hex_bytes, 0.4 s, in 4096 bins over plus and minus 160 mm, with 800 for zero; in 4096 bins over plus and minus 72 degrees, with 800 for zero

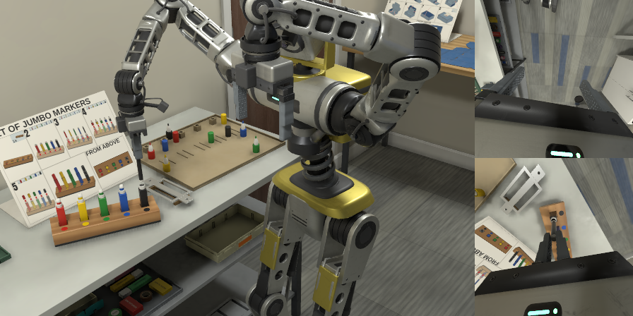R -306 720 1400, 0 100 0, 36 0 -93, 11. L 28 419 917, 0 100 0, 61 0 -79, 110. Base. Camera 935, -2 47 88, 100 4 0

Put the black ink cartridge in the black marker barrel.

8057F28B580B8077FFFED800800800800800800000800800800
